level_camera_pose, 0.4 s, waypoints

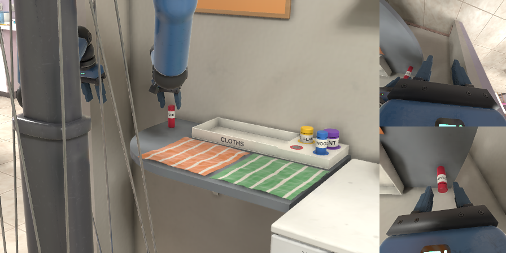R -64 478 1839, 12 90 42, -96 0 28, 50. L -314 434 1732, 15 95 27, -87 0 50, 48. Base. Camera 569, 0 29 96, 100 -1 0
R484620710512590542404500528050 L421608683515595527413500550048 B500500500

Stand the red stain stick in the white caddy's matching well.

R485625712512590542404500527050 L422608683
